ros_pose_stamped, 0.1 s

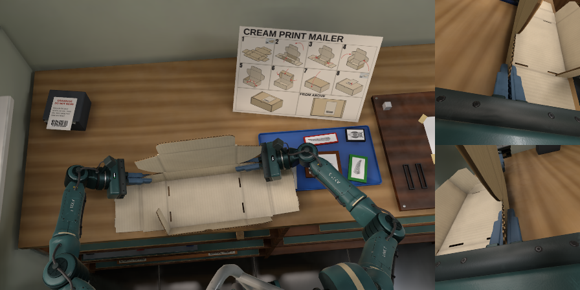R 509 -129 58, 18 95 -25, 98 -19 0, 2. L 553 153 45, -11 -89 -44, -99 11 1, 2. Base. Camera 94 60 1298, 37 -11 -92, -27 -96 0
right_pose: {position: {x: 0.5087, y: -0.1291, z: 0.0582}, orientation: {x: -0.610, y: -0.503, z: -0.472, w: 0.390}}
right_gripper: {position: 0.0024}
left_pose: {position: {x: 0.5528, y: 0.1530, z: 0.0453}, orientation: {x: 0.567, y: -0.632, z: 0.348, w: 0.398}}
left_gripper: {position: 0.0020}
base: {forward: 0.0000, left: 0.0000, turn_left: 0.000}

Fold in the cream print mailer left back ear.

right_pose: {position: {x: 0.5093, y: -0.1287, z: 0.0573}, orientation: {x: -0.616, y: -0.509, z: -0.465, w: 0.379}}
right_gripper: {position: 0.0005}
left_pose: {position: {x: 0.5446, y: 0.1517, z: 0.0434}, orientation: {x: 0.614, y: -0.590, z: 0.375, w: 0.368}}
left_gripper: {position: 0.0000}
base: {forward: -0.0001, left: 0.0000, turn_left: 0.000}
